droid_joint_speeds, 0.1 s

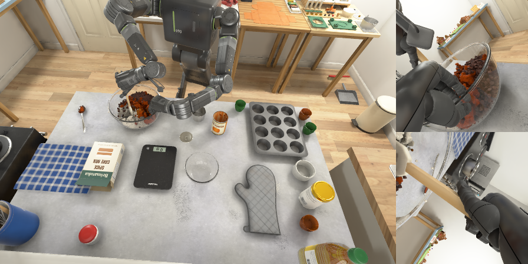R joints 109 -1 -127 76 77 -113 50, 493 -168 226, -37 -87 -33, 93 -32 -20, 0, tips 63 99 76, 23 45 60, 6 45 54, -12 41 47, -28 37 44. L joints 52 12 -31 62 93 -92 -74, 497 21 103, -11 -40 -91, 24 88 -42, 0, tips 15 -38 124, 20 -54 125, 3 -49 124, -12 -48 122, -28 -49 109. Torso joints 383. Base. Camera 1067 416 865, -55 -17 -82, -35 94 4

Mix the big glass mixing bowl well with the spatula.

[0.59, -0.32, -0.19, 0.10, 0.56, -0.05, 0.05, 1.00, 0.000, 0.000, 0.000, 0.000, 0.000, 0.000, 0.000, 0.000, 0.000, 0.000, 0.000, 0.000, 0.000, 0.000, 0.000, -0.01, 0.01, 0.00, 0.02, 0.00, 0.00, 0.01, 1.00, 0.000, 0.000, 0.000, 0.000, 0.000, 0.000, 0.000, 0.000, 0.000, 0.000, 0.000, 0.000, 0.000, 0.000, 0.000, 0.001, 0.000, 0.000, 0.00]
